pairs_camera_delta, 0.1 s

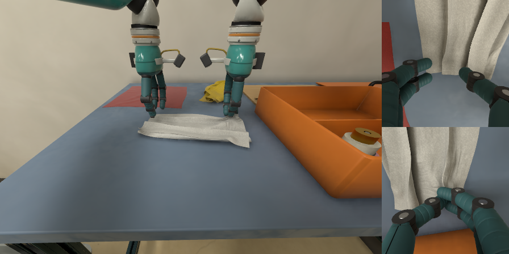R 103 -42 360, 0 84 54, 13 -53 84, 0, tips 0 -4 145, 12 -3 144, -12 6 147. L -97 -54 386, 0 86 52, -8 51 -85, 36, tips 0 27 146, 12 -26 147, -12 -26 147. Base. Head 0 32. Camera 198, 0 -85 -53

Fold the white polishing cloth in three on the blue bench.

R: position x=+0 y=+0 z=+0 thumb thumb_x=+0 thumb_y=+20 thumb_z=-12 index index_x=+0 index_y=-10 index_z=-6 middle middle_x=+0 middle_y=-18 middle_z=-9 | L: position x=+2 y=+3 z=+2 rotation rx=-0.2 ry=-0.9 rz=-0.5 grip=-2 thumb thumb_x=+0 thumb_y=-1 thumb_z=+0 index index_x=+0 index_y=+1 index_z=+0 middle middle_x=+0 middle_y=+1 middle_z=+0 | base forward=+0 left=+0 turn_left=+0.0 | head pan=+0.1 tilt=+0.0
